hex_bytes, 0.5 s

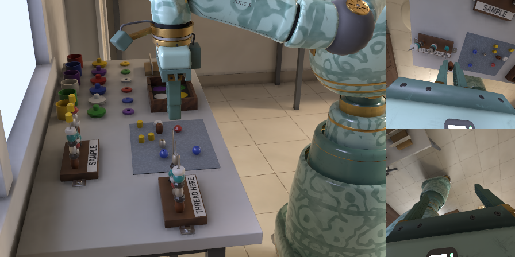R 129 243 1639, 0 100 0, -2 0 100, 110. L -35 366 817, 0 100 1, -14 -1 99, 14. Camera 520, 0 44 90, 100 1 0

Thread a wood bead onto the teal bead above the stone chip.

80080080080080080000082C76E83F800800800FF1
